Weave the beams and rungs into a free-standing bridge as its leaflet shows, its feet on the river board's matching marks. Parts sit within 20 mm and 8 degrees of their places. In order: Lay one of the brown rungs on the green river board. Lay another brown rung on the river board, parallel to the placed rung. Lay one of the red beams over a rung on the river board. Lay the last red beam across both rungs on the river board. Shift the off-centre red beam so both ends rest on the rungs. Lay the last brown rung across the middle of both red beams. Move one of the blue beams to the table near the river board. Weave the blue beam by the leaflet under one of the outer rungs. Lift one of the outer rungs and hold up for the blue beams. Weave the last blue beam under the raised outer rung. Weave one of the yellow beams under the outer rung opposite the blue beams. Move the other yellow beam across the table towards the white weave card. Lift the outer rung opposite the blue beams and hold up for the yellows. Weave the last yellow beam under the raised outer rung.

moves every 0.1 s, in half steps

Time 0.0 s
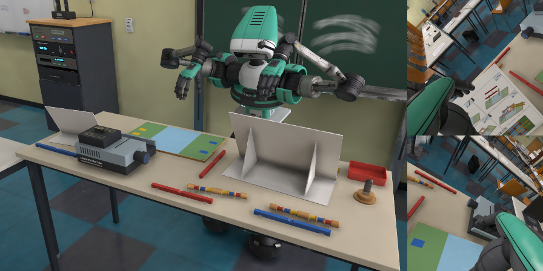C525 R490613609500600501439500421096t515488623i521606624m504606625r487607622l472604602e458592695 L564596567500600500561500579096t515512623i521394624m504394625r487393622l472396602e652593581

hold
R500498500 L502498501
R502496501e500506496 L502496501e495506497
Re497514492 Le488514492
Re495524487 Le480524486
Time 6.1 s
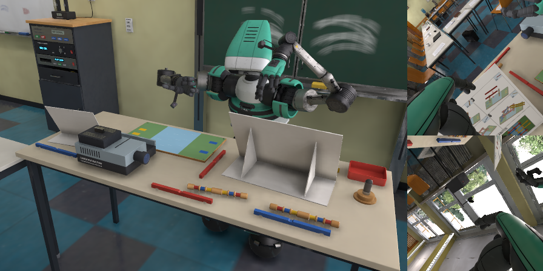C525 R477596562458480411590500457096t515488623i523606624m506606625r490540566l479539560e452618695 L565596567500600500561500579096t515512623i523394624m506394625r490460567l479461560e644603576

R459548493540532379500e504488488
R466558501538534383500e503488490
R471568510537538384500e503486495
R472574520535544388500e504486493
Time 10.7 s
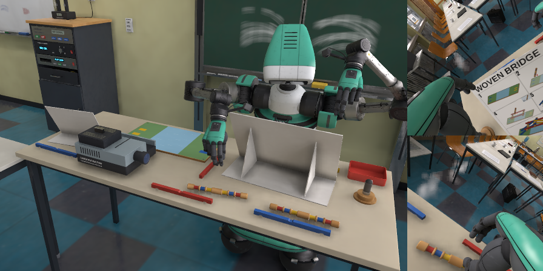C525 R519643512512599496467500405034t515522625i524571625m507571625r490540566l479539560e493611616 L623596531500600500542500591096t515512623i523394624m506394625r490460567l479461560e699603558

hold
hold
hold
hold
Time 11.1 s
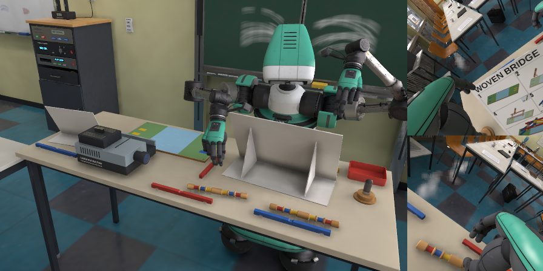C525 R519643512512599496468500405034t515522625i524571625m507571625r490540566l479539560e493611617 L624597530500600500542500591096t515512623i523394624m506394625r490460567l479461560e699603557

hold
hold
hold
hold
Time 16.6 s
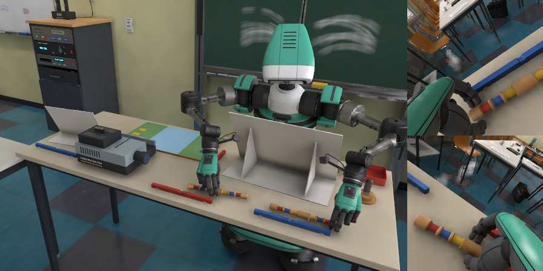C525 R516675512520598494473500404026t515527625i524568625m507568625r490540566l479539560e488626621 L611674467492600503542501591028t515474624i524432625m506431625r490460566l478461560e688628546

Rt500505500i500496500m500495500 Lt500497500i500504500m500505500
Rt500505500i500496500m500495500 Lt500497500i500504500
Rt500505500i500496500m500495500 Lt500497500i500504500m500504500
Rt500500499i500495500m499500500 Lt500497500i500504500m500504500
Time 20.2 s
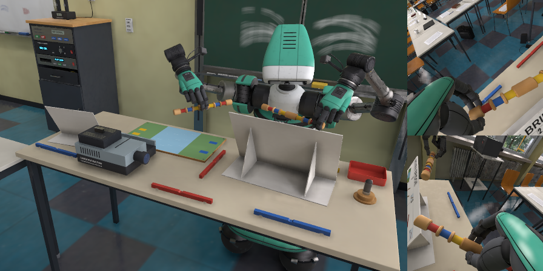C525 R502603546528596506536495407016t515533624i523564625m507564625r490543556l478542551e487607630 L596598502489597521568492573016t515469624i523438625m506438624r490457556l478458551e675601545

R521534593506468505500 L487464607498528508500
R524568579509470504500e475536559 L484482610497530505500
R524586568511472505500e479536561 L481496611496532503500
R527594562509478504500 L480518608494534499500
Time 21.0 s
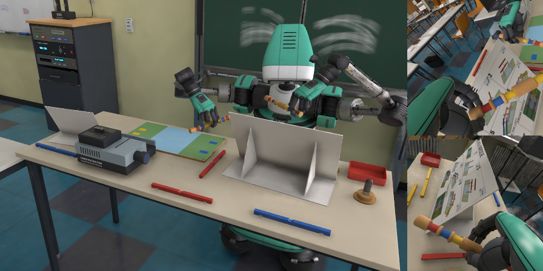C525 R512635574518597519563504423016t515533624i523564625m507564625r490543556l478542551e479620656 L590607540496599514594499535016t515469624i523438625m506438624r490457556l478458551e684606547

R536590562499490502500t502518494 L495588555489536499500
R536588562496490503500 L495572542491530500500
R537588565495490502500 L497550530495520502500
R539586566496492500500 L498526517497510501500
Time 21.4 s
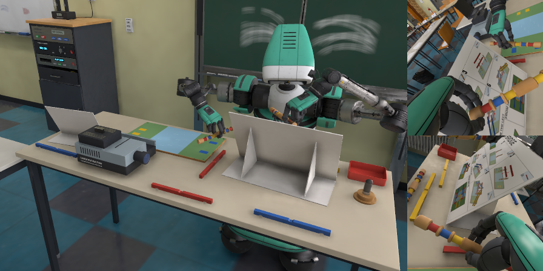C525 R520653587515597517569502427016t515533624i523564625m507564625r490543556l478542551e481624673 L589621548498600509598500518016t515469624i523438625m506438624r490457556l478458551e688613547

R536580562496494500500
R529562550496494500500
R520544537496496500500
R511522519
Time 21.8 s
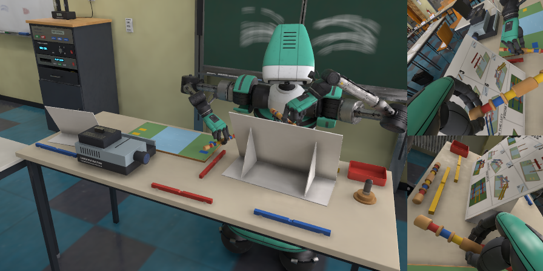C525 R525664597514598515571500429016t515533624i523564625m507564625r490543556l478542551e485624686 L589621548498600508598500517016t515469624i523438625m506438624r490457556l478458551e689613547

R504508506
hold
hold
B500498501
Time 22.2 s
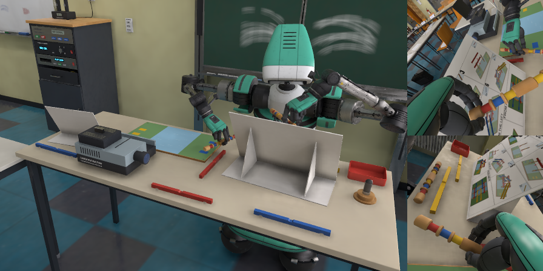C525 R525665597515598515571500429016t515533624i523564625m507564625r490543556l478542551e486624687 L589621548498600508598500517016t515469624i523438625m506438624r490457556l478458551e689613547

B498493504
B496486509
B493478513
B492470518
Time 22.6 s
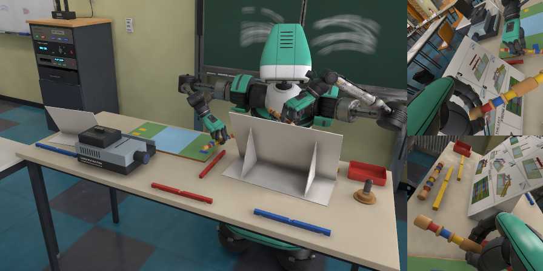C525 R522664599514598516573500431016t515533624i523564625m507564625r490543556l478542551e481624687 L587621551498600509598500520016t515469624i523438625m506438624r490457556l478458551e687613552

B490462522
B489456526
B487451529
B486447532
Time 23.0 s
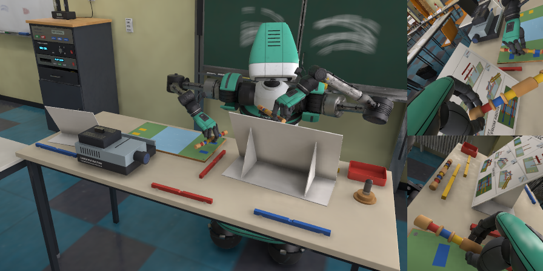C525 R512665604513598516578500437016t515533624i523564625m507564625r490543556l478542551e466624689 L580621562498600508596500527016t515469624i523438625m506438624r490457556l478458551e680613568

B485443533
B485441534
B485440535
B485441536
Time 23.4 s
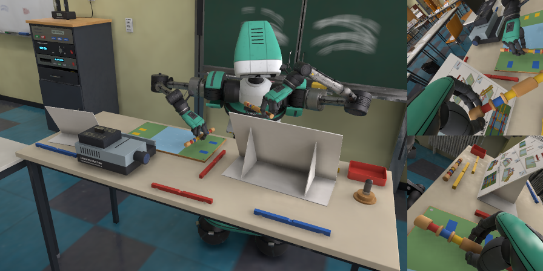C525 R498665609511598518583500445016t515533624i523564625m507564625r490543556l478542551e444624690 L570621574497600508593500536016t515469624i523438625m506438624r490457556l478458551e669613590

B485442534
B485445532
B486449530
B488454528
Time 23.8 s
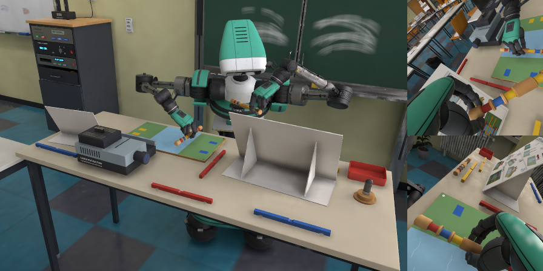C525 R485665613510598518588500452016t515533624i523564625m507564625r490543556l478542551e424624689 L560621585496600508590500545016t515469624i523438625m506438624r490457556l478458551e657613610

B490459524
B491466520
B493474516
B495482511
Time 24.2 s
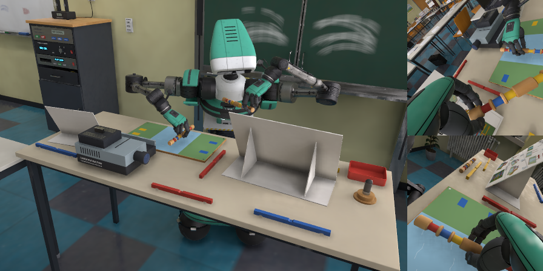C525 R477665615509598519590500457016t515533624i523564625m507564625r490543556l478542551e411624686 L554621590496600507587500549016t515469624i523438625m506438624r490457556l478458551e649613622

B497489506
Li499511496
hold
hold
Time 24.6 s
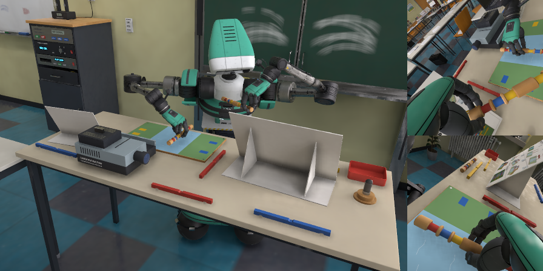C525 R476665615509598519591500458016t515533624i523564625m507564625r490543556l478542551e408624686 L553621591496600507587500550016t515469624i524439625m506438624r490457556l478458551e647613624

hold
hold
R485496513503496499500
R468494524504494500500
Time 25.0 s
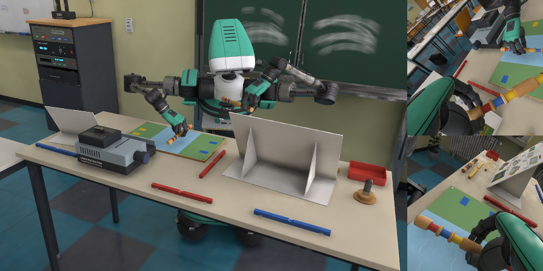C525 R475664616509598520591500459016t515533624i523564625m507564625r490543556l478542551e408624687 L553621591496600507587500550016t515469624i524439625m506438624r490457556l478458551e647613624

R442492541504494500500
R423490551
R412492557500500500500
R406496554498504499500
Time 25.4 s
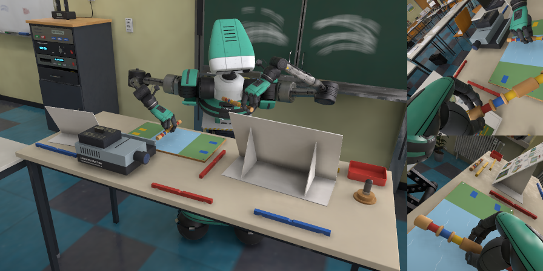C525 R459663626509597521592500460016t515533624i523564625m507564625r490543556l478542551e411621701 L553621591496600507587500550016t515469624i524439625m506438624r490457556l478458551e647613624

R405502549e527496571
R408508542
R427510531502500501500
R447510521502502501500
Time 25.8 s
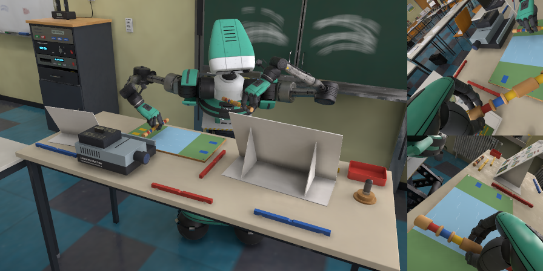C525 R443664634510597520591499459016t515533624i523564625m507564625r490543556l478542551e416620713 L553621591496600507587500550016t515469624i524439625m506438624r490457556l478458551e647613624

R472504511
R491502505502502501500
R500500500
hold
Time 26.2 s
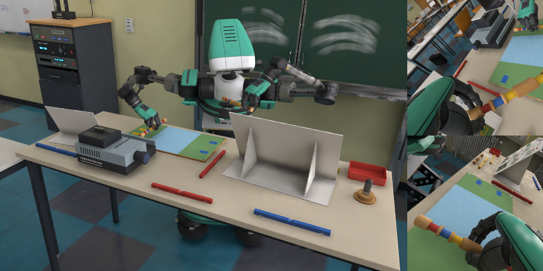C525 R441665635510597521591500458016t515533624i523564625m507564625r490543556l478542551e417620714 L553621591496600507587500550016t515469624i524439625m506438624r490457556l478458551e647613624

hold
R503510499499500502500
R503522499
R503530499
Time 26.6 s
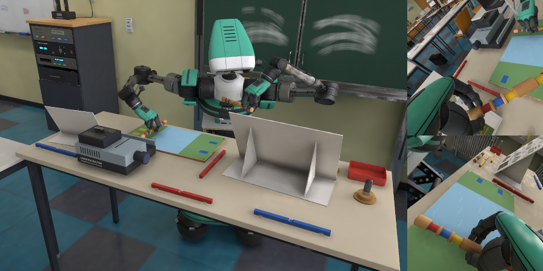C525 R441668634509597521591501458016t515533624i523564625m507564625r490543556l478542551e417620714 L553621591496600507587500550016t515469624i524439625m506438624r490457556l478458551e647613624

R501528498
R501524498
R500518500
R500510500
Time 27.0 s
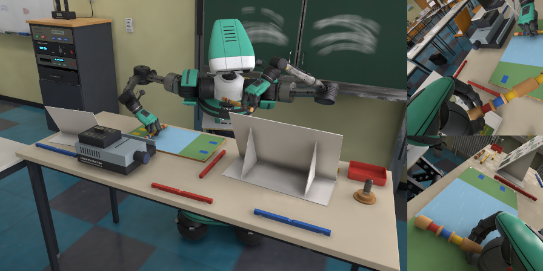C525 R441672634509597521591500458016t515533624i523564625m507564625r490543556l478542551e417619714 L553621591496600507587500550016t515469624i524439625m506438624r490457556l478458551e647613624

hold
hold
R499502502t501509497i500495498m499495498
Rt499500500i500500501m500500501
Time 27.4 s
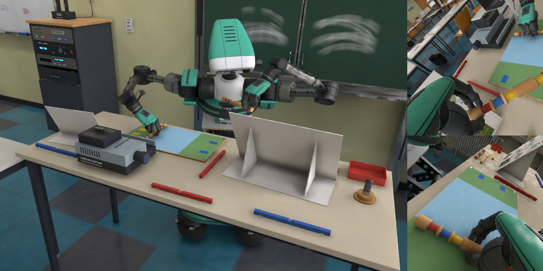C525 R441672634509597520591500458017t515532624i524563625m507563625r490543556l478542551e417619714 L553621591496600507587500550016t515469624i524439625m506438624r490457556l478458551e647613624

Rt500499500i500501500m500501500
R500502500t500499500i500502500m500502500
Rt500499499i500503499m500503500
Rt500498500i500503500m500504501
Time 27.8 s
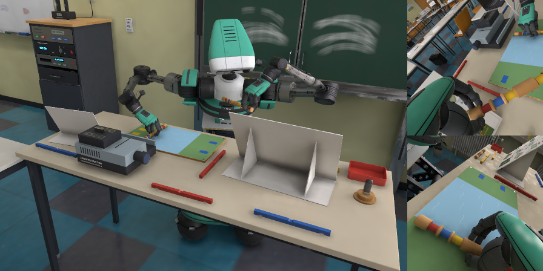C525 R441672634509597520591500458021t515529624i524566625m507564624r490543556l478542551e417619714 L553621591496600507587500550016t515469624i524439625m506438624r490457556l478458551e647613624

Rt500492500i500506500m500510501r500498504l500499501
Rm500511501r500499503l501498505
Rt500495500i500503500m500511501r500498507l500499504
Rt500499500m500508502l500499502
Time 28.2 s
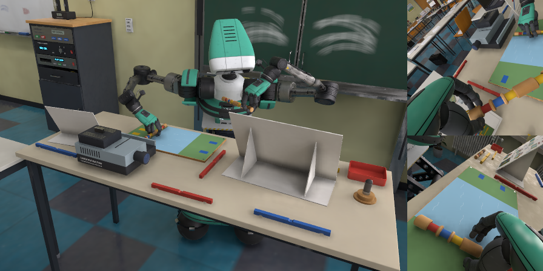C525 R441672634509597520591500458035t515522624i524571625m507573624r490541562l478540555e417619714 L553621591496600507587500550016t515469624i524439625m506438624r490457556l478458551e647613624

R500490500m500506502r500500503l500500502
R502468501r500500502
R512448486503506499500m500500501r500500502
R532440462504516497500m500495500l500500502
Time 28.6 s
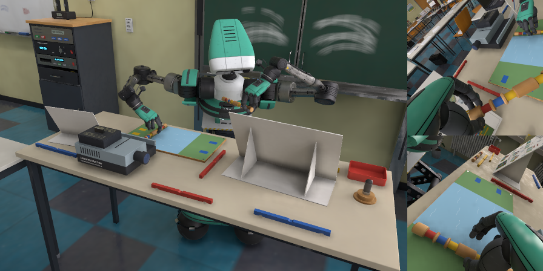C525 R443665632510597521589501455037t515522625i524571625m507577626r490541565l478540557e416619714 L553621591496600507587500550016t515469624i524439625m506438624r490457556l478458551e647613624

R548448434504526496500m500494499r500500501
R560462416503534495500r500500501
R560474405501538494500l501500501 Lt503482494i498511496
R558482401497540496500
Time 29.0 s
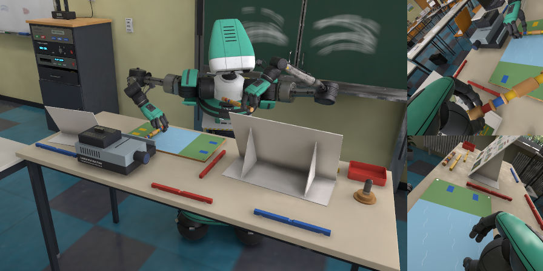C525 R454658615518596520577499436034t515522625i524571625m507572625r490541566l479540559e412620703 L553621591496600507587500550016t515469624i524439625m506438624r490457556l478458551e647613624

R551486400495542497500
R550490400492542498500l500499501
R547492396491542500500
R544494392493540501500
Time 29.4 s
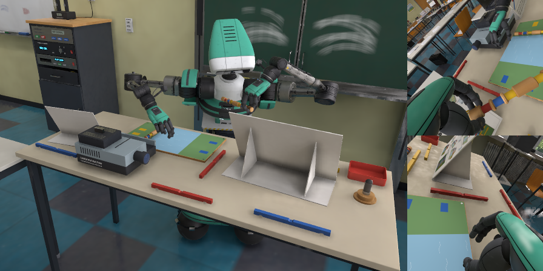C525 R464657595522597511556497417034t515522625i524571625m507572625r490541566l479539560e409622688 L553621591496600507587500550016t515469624i524439625m506438624r490457556l478458551e647613624

R541498391495540502500
R537500389496542500500
R535502388497542501500e512518399
R532502386497542501500e520512396
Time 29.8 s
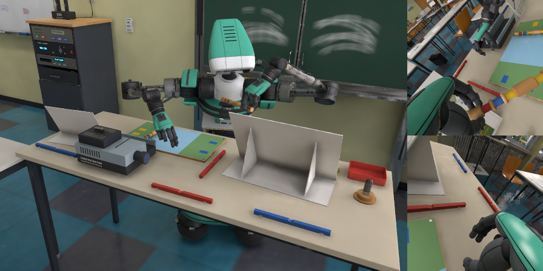C525 R472657572524597504531496405034t515522625i524571625m507572625r490541566l479539560e409627668 L553621591496600507587500550016t515469624i524439625m506438624r490457556l478458551e647613624

R527504386497540501500
R525510385499540502500
R522510384499540502500
R519512385499542502500
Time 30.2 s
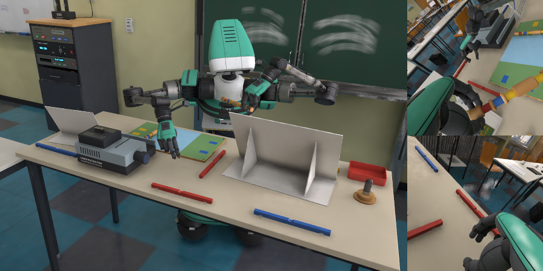C525 R477658549523597498504497400034t515522625i524571625m507572625r490541566l479539560e416630647 L553621591496600507587500550016t515469624i524439625m506438624r490457556l478458551e647613624

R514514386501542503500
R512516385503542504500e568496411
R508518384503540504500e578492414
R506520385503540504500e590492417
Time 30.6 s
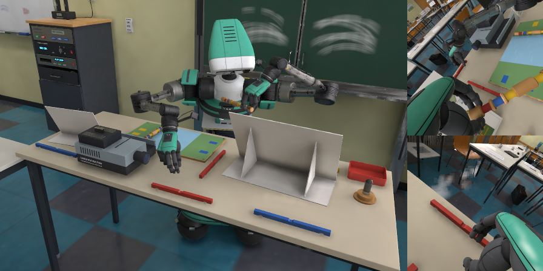C525 R479662526521598494477499403034t515522625i524571625m507572625r490541566l479539560e430629628 L553621591496600507587500550016t515469624i524439625m506438624r490457556l478458551e647613624

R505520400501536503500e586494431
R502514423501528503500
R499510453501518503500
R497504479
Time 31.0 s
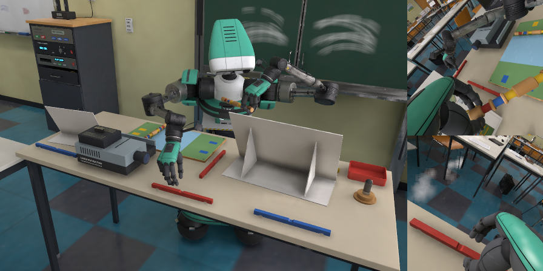C525 R480664512520598493461501408034t515522625i524571625m507572625r490541566l479539560e445628617 L553621591496600507587500550016t515469624i524439625m506438624r490457556l478458551e647613624

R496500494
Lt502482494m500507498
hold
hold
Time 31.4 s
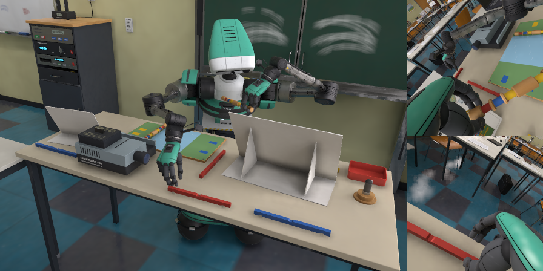C525 R480664512519598492461500408034t515522625i524571625m507572625r490541566l479539560e446628616 L553621591496600507587500550016t515469624i524439625m506438625r490457556l478458551e647613624

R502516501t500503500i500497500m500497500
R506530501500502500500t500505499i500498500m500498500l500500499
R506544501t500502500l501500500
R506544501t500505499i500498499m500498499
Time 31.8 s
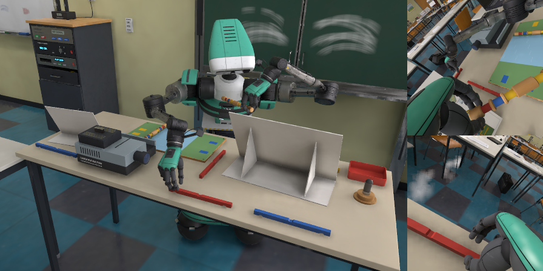C525 R481671512519598492460500408029t515526624i524569625m507570625r490541566l479539560e446630616 L553621591496600507587500550016t515469624i524439625m506438625r490457556l478458551e647613624

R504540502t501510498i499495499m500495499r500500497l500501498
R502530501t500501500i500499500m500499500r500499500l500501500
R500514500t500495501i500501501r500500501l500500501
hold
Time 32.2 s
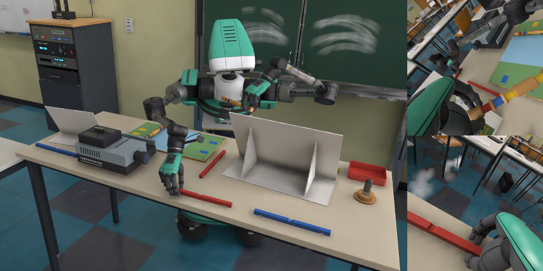C525 R481675512519598492460500408025t515527624i523568625m507567624r490540566l479539560e446633616 L553621591496600507587500550016t515469624i524439625m506438625r490457556l478458551e647613624

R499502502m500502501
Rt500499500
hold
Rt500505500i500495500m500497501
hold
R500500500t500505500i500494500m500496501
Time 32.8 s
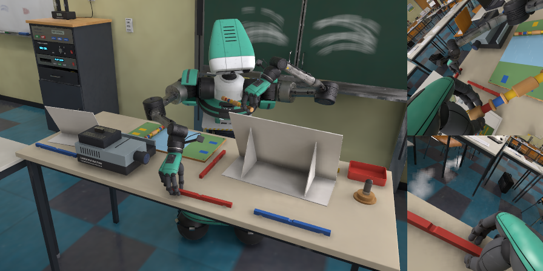C525 R481675512519598492460500408021t515529624i523564626m507566625r490540566l479539560e446633616 L553621591496600507587500550016t515469624i524439625m506438625r490457556l478458551e647613624

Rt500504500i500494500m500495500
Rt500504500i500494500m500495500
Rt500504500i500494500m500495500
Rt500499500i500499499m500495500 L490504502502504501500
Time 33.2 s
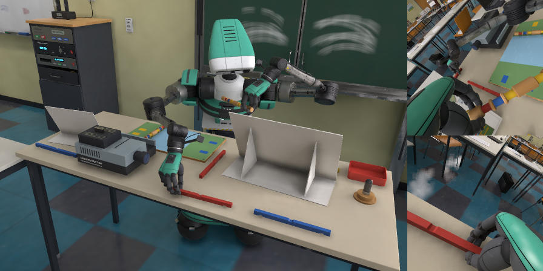C525 R481675512519598492460500408012t515532625i524559626m507560625r490540566l479539560e446633616 L553621591496600507587500550016t515469624i524439625m506438625r490457556l478458551e647613624

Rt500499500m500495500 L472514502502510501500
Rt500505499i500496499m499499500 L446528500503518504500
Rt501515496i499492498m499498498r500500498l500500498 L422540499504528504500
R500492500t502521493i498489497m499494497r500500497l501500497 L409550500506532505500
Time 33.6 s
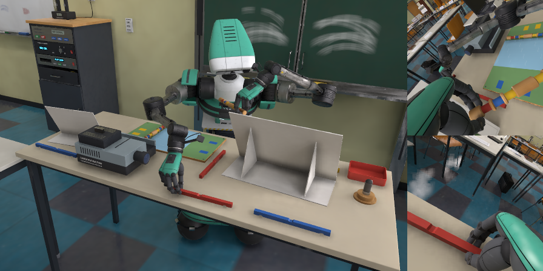C525 R481675512519598492460500408010t515532625i524557626m506558625r490540566l479539560e446633616 L544626591495599510592501539016t515469624i524439625m506438625r490457556l478458551e641615618

R497474501t502522492i498489496m500492496r500500497 L403556501506534505500e437516447
R505446507i497488496r500500497l501500497 L403560503504534504500
R518420518498496499500r500500497 L403562506502534505500
R531410531498492499500r500500497l500500498 L405564507500534504500
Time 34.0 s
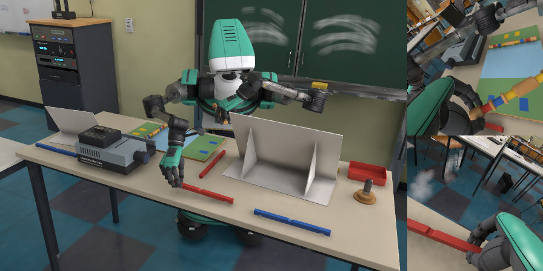C525 R483666513519598492461500408009t515534624i523557626m507558625r490540562l479539556e446630617 L524638592496599515599502516016t515469624i524439625m506438625r490457556l478458551e627619607

R540410542500490500500t503520493i498488495r500500497l500500498e486462506 L407566508498534504500
R548414548500488500500e488460505 L407564508498534504500
R549414549500488500500r500501497l500501498 L406564509496534503500
R549414549502488501500 L404560509496534503500
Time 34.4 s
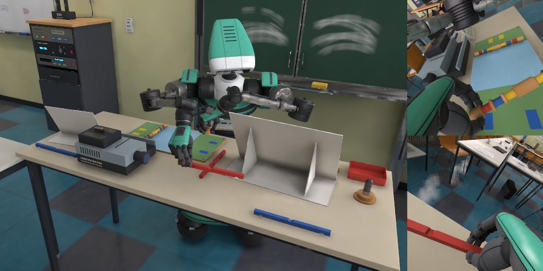C525 R491649522520598492468499405009t515534624i524557626m507558625r491540559l479540553e443623618 L506651593498599515600503492016t515469624i524439625m506438625r490457556l478458551e610626600

R549412549502488501500 L402560505497536501500e393522483
R549414549503486499500r499501499l500501499 L400552500498534499500
R548416548501486498500 L397544492500532496500
R541428543500490500500 L409532491501528494500e371500512
